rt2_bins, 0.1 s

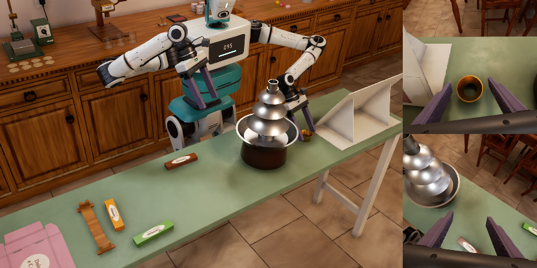R 396 -301 323, 44 18 -88, 38 -93 0, 76. L 514 174 33, 59 7 -81, 12 -99 -1, 84. Base. Camera 1307 -1021 1017, -64 49 -59, 60 80 0

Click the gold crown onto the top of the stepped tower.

0 128 128 128 128 128 128 103 129 128 128 128 128 128 167 128 128 128
